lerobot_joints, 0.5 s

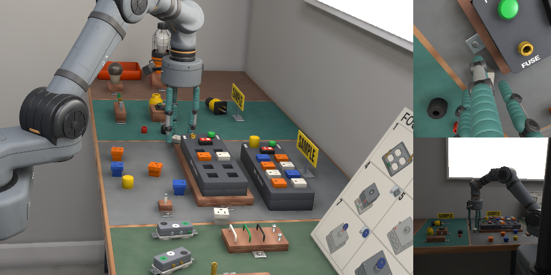R joints -23 -22 35 80 -21 77 11, 504 356 853, 0 0 -100, 19 -98 -1, 49. Torso joints 621. Base. Camera 229 -1182 1425, 21 91 -34, 98 -20 7
{"j1.pos": -22.9, "j2.pos": -21.5, "j3.pos": 35.0, "j4.pos": 79.5, "j5.pos": -21.5, "j6.pos": 77.2, "j7.pos": 11.4, "grip.pos": 39, "t1.pos": 620.6, "forward.pos": 0.0, "left.pos": 0.0, "turn_left.pos": 0.0}

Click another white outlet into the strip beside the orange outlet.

{"j1.pos": -22.7, "j2.pos": -21.6, "j3.pos": 35.1, "j4.pos": 80.0, "j5.pos": -21.2, "j6.pos": 76.5, "j7.pos": 11.6, "grip.pos": 16, "t1.pos": 620.6, "forward.pos": 0.0, "left.pos": -0.2, "turn_left.pos": 0.0}
